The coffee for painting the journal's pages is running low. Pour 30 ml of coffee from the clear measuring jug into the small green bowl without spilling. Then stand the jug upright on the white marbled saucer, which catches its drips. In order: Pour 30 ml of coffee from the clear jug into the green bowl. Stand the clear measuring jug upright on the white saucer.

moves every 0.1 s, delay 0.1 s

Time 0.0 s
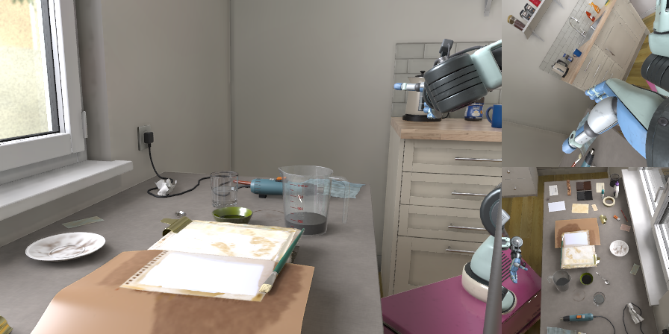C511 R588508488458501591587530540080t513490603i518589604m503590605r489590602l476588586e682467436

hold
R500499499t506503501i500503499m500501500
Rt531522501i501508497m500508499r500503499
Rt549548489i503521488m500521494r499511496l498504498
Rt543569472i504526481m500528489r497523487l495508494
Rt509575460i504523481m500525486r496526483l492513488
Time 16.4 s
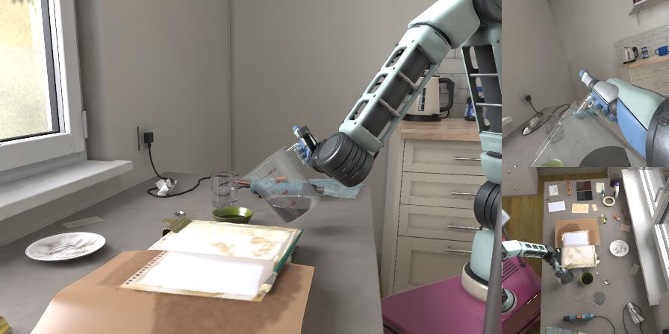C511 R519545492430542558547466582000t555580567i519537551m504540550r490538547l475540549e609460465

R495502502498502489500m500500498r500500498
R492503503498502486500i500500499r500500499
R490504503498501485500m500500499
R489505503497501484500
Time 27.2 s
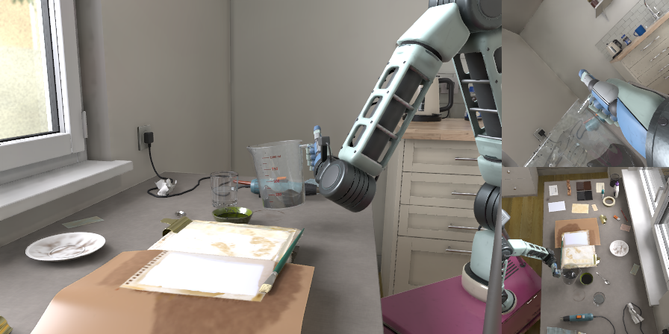C511 R524541492424498565565483574000t556579567i519537549m504538548r490537546l475538545e600464460

hold
hold
hold
hold
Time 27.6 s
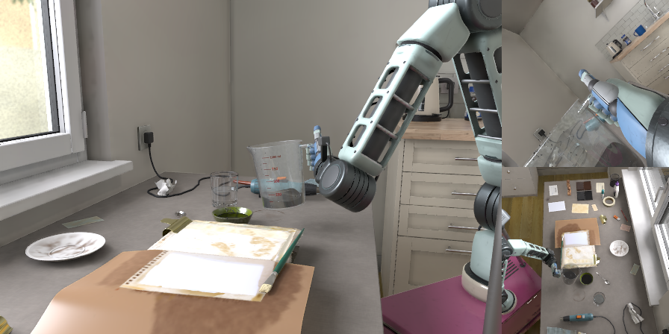C511 R524541492424498565565483574000t556579567i519537549m504538548r490537546l475538545e600464460

hold
hold
hold
hold
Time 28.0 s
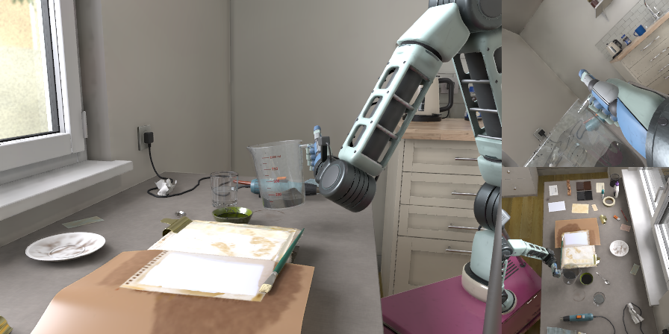C511 R524541492424498565565483574000t556579567i519537549m504538548r490537546l475538545e600464460

hold
hold
hold
hold
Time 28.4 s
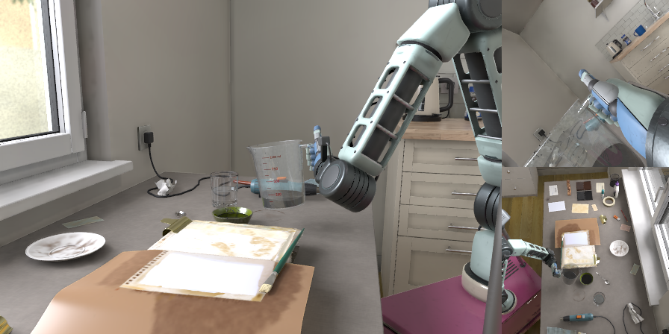C511 R524541492424498565565483574000t556579567i519537549m504538548r490537546l475538545e600464460

hold
hold
hold
R499498499500498501500
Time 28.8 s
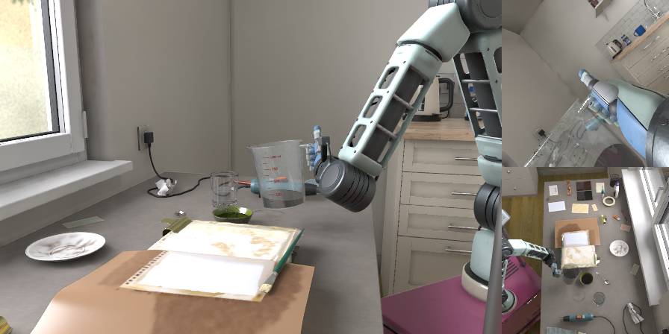C511 R524541492424498565565483574000t556579567i519537549m504538548r490537546l475538545e600464460

R496497499500496502500
R492496498500493502500
R488495498500491503500
R484494497501488504500
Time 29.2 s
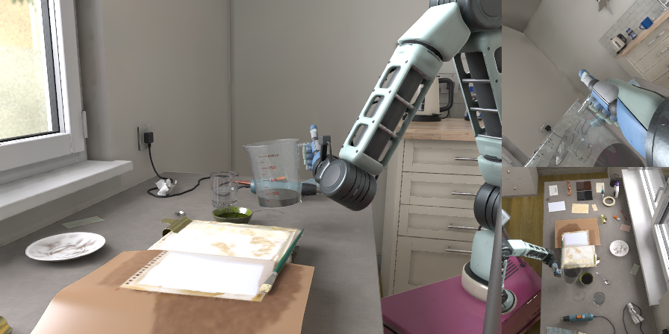C511 R521540491419496559559484579000t556579567i519537549m504538548r490537546l475538545e601464461

R480494497501485504500
R476494496501483504500
R473494496501483504500
R472495496500483503500
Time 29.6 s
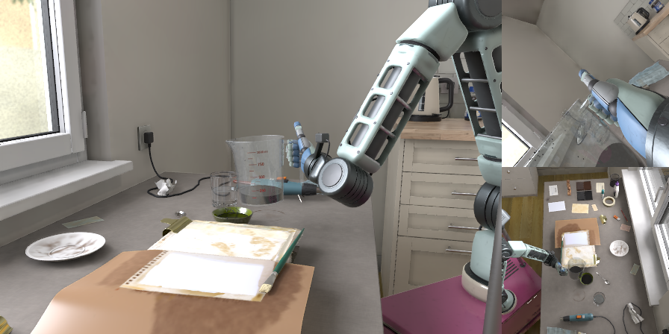C511 R511538489409490539540486590000t556579567i519537549m504538548r490537546l475538545e601463462

R470495496500483503500
R468495495500483503500e494503501
R467496495500483502500
R465496494500482502500
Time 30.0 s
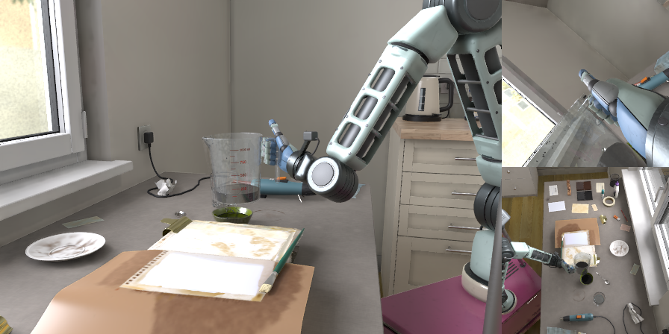C511 R496536487402486515517487598000t556579567i519537549m504538548r490537546l475538545e599464464

R464497495500482502500
R462498494500482502500
R461497494500482502500
R458498493500482501500
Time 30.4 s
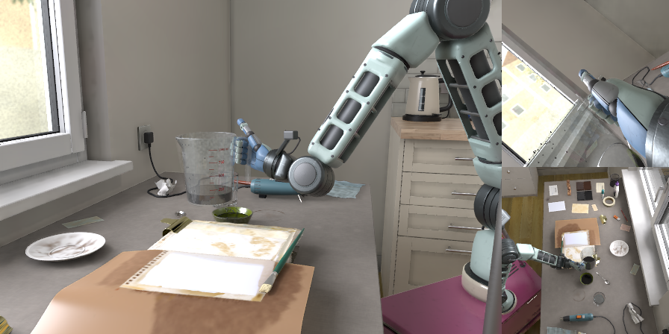C511 R480535483402484489491487599000t556579567i519537549m504538548r490537546l475538545e593467466

R458498493500483501500
R457499492500483501500
R456499492500482500500e476515508
R454499492500482500500e474517508
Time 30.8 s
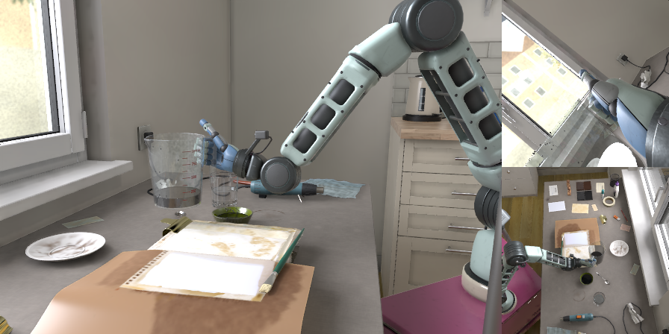C511 R461536479408482464466487593000t556579567i519537549m504538548r490537546l475538545e583472470

R453500491500482500500
R453501490500482500500
R453501490500483500500
R453502489500483500500e469529513
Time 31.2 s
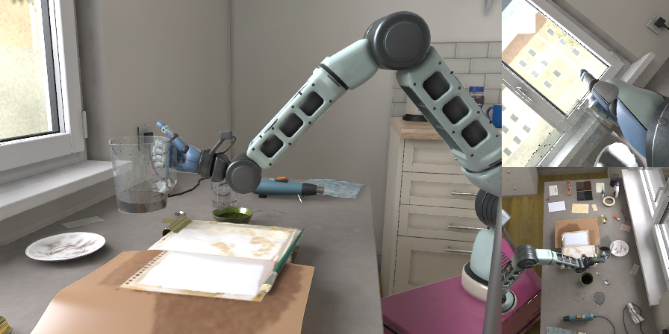C511 R440537474421482441442487581000t556579567i519537549m504538548r490537546l475538545e571481475

R453504489500483500500e467533513
R453507488500483500500e466538515
R454509488500483500500e465543515
R455512488500483500500e465549513
